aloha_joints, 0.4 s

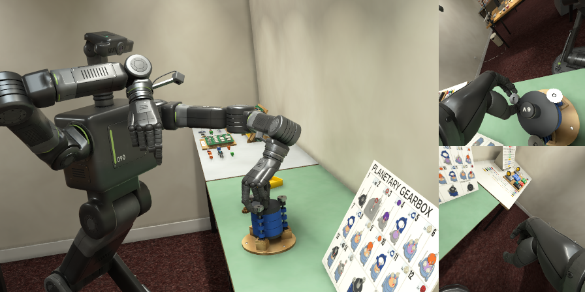R joints 143 45 -112 116 -88 102 -74, 416 -241 353, 0 0 -100, 70 -71 0, 21, tips 15 22 124, 15 72 126, 6 44 74, -10 40 66, -22 39 59. L joints 87 12 -82 52 117 -84 -78, 532 7 138, 1 1 -100, 45 89 1, 23, tips 16 -27 125, 24 -64 126, 6 -65 125, -10 -42 56, -22 -42 51. Torso joints 294. Base. Camera 1139 -1039 628, -55 80 -24, 84 53 -12
[1.522, 0.208, -1.437, 0.916, 2.049, -1.465, -1.363, 0.24, 0.016, -0.027, 0.125, 0.024, -0.064, 0.126, 0.006, -0.065, 0.125, -0.010, -0.042, 0.056, -0.022, -0.042, 0.051, 2.491, 0.785, -1.955, 2.029, -1.538, 1.772, -1.290, 0.22, 0.015, 0.022, 0.124, 0.015, 0.072, 0.126, 0.006, 0.044, 0.074, -0.010, 0.040, 0.066, -0.022, 0.039, 0.059, 0.294, 0.000, 0.000, 0.000]

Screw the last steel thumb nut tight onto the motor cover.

[1.607, 0.457, -1.614, 1.428, 1.789, -0.912, -0.360, 0.28, 0.016, -0.025, 0.125, 0.023, -0.067, 0.126, 0.006, -0.068, 0.125, -0.010, -0.042, 0.056, -0.021, -0.042, 0.051, 2.494, 0.785, -1.953, 2.028, -1.536, 1.775, -1.292, 0.22, 0.015, 0.021, 0.124, 0.015, 0.071, 0.126, 0.006, 0.044, 0.074, -0.010, 0.040, 0.066, -0.021, 0.039, 0.059, 0.292, 0.000, 0.000, 0.000]
